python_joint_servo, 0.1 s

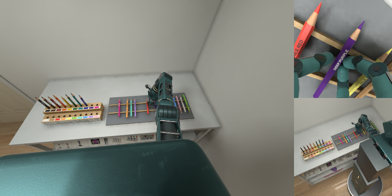R joints -79 56 35 31 -98 79, 150 552 32, 14 0 -99, 99 5 14, 12, tips 0 -26 152, 8 5 153, -7 4 153. Torso joints 569. Base. Head 85 52. Camera 37 75 717, 5 61 -79, 100 -9 0
arm.servo_j([-1.380, 0.975, 0.614, 0.543, -1.716, 1.374])
arm.gripper.move(0.012)
arm.move_thumb(0.000, -0.026, 0.152)
arm.move_index(0.008, 0.005, 0.153)
arm.move_middle(-0.007, 0.004, 0.153)
torso.move(0.569)
base.move(0.000, 0.000, 0.000)
head.move(1.483, 0.906)

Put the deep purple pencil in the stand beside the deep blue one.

arm.servo_j([-1.381, 0.974, 0.616, 0.544, -1.717, 1.375])
arm.gripper.move(0.011)
arm.move_thumb(0.000, -0.023, 0.153)
arm.move_index(0.008, 0.004, 0.152)
arm.move_middle(-0.007, 0.004, 0.152)
base.move(0.000, 0.000, 0.001)
head.move(1.481, 0.907)
